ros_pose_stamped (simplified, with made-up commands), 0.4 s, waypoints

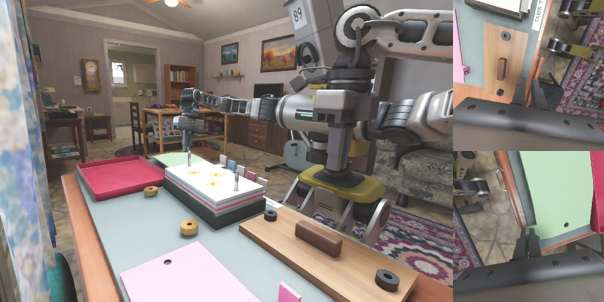R 343 -373 43, 22 19 -96, 98 -3 21, 4. L 352 216 144, 0 0 -100, -100 -1 0, 12. Base. Camera 741 408 255, -59 -77 -24, -80 60 2
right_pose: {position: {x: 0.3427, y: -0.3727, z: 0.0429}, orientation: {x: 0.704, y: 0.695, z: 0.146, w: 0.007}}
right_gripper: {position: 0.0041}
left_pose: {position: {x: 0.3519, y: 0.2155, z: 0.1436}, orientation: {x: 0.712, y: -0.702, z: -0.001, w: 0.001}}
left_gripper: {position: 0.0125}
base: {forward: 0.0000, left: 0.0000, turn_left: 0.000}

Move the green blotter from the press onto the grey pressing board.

right_pose: {position: {x: 0.3444, y: -0.3724, z: 0.0327}, orientation: {x: 0.704, y: 0.710, z: 0.020, w: 0.003}}
right_gripper: {position: 0.0002}
left_pose: {position: {x: 0.3521, y: 0.2153, z: 0.1434}, orientation: {x: 0.712, y: -0.703, z: 0.000, w: 0.002}}
base: {forward: -0.0001, left: 0.0000, turn_left: 0.000}
